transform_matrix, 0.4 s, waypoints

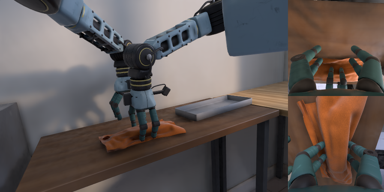R 402 101 24, 15 -3 -99, -98 16 -15, 49, tips 19 -32 131, 19 33 131, -19 33 131, -19 -33 131. L 516 90 53, 0 0 -100, -9 -100 0, 72, tips 19 44 131, 19 -44 131, -19 -44 131, -19 44 131. Base. Camera -17 326 216, 85 -49 -18, -51 -85 -11
right matrix: -0.160 -0.976 0.150 0.402 -0.987 0.158 -0.026 0.101 0.001 -0.153 -0.988 0.024; gripper: 0.049; thumb: 0.019 -0.032 0.131; index: 0.019 0.033 0.131; middle: -0.019 0.033 0.131; ring: -0.019 -0.033 0.131
left matrix: 0.996 -0.092 0.003 0.516 -0.092 -0.996 0.005 0.090 0.003 -0.005 -1.000 0.053; gripper: 0.072; thumb: 0.019 0.044 0.131; index: 0.019 -0.044 0.131; middle: -0.019 -0.044 0.131; ring: -0.019 0.044 0.131
base: 0.000 0.000 0.000

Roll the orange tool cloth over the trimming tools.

right matrix: -0.160 -0.975 0.154 0.402 -0.987 0.158 -0.027 0.101 0.002 -0.156 -0.988 0.024
left matrix: 0.996 -0.091 0.006 0.515 -0.091 -0.996 0.000 0.088 0.006 -0.001 -1.000 0.053; middle: -0.019 -0.044 0.130
base: 0.000 0.000 -0.001
